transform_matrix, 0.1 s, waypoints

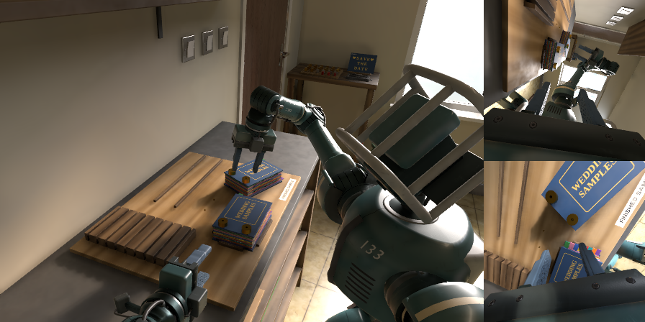R 319 -342 138, 19 -8 -98, -98 -11 -18, 50. L 432 38 138, -41 -90 -17, -7 -16 99, 50. Base. Camera 419 540 625, -9 -88 -47, -100 8 4
right matrix: 0.096 -0.977 0.189 0.319 -0.990 -0.113 -0.080 -0.342 0.099 -0.180 -0.979 0.138; gripper: 0.050
left matrix: 0.910 -0.071 -0.409 0.432 -0.415 -0.156 -0.896 0.038 0.000 0.985 -0.172 0.138; gripper: 0.050
base: 0.000 0.000 0.000

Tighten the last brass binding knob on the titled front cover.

right matrix: 0.083 -0.970 0.228 0.317 -0.988 -0.111 -0.111 -0.391 0.133 -0.216 -0.967 0.147
left matrix: 0.909 -0.067 -0.411 0.433 -0.417 -0.150 -0.897 0.038 -0.002 0.986 -0.164 0.138
